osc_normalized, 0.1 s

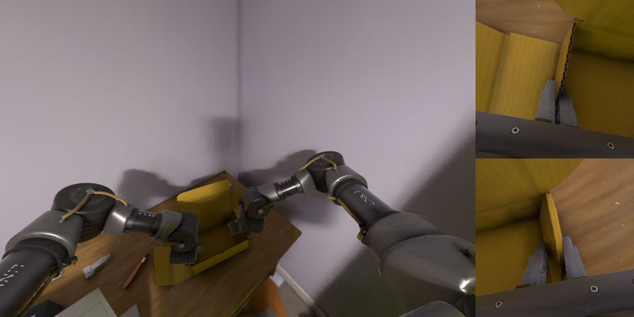R 550 -132 886, 51 10 -86, 17 -99 -1, 22. L 508 87 858, 44 8 -89, 17 -99 0, 3. Base. Camera 148 -23 1548, 79 -22 -57, -26 -97 0

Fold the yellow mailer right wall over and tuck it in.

[0.005, -0.007, 0.006, -0.012, 0.004, 0.000, 0.78, 0.000, 0.000, 0.000, 0.000, 0.000, 0.000, 1.00, 0.000, 0.000, 0.000]
